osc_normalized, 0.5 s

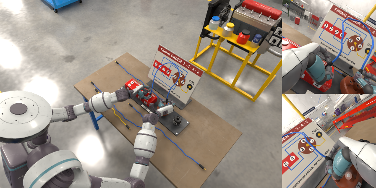R 927 -87 116, 69 63 -35, 68 -74 0, 1, tips 24 42 133, 27 71 135, 8 56 79. L 881 46 91, 51 -70 -50, -81 -58 0, 1, tips 26 -42 133, 33 -71 135, 9 -56 79. Base. Camera 173 -640 1369, 41 46 -79, 75 -66 0

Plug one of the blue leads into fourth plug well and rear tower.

[0.021, -0.002, -0.034, 0.000, 0.000, 0.000, 1.00, 0.000, 0.000, 0.000, 0.000, 0.000, 0.000, 0.000, 0.000, 0.000, 0.000, 0.000, 0.000, 0.000, 0.000, 0.000, 1.00, 0.009, 0.000, 0.000, 0.000, 0.000, 0.000, 0.000, 0.000, 0.000, 0.000, 0.000, 0.000]
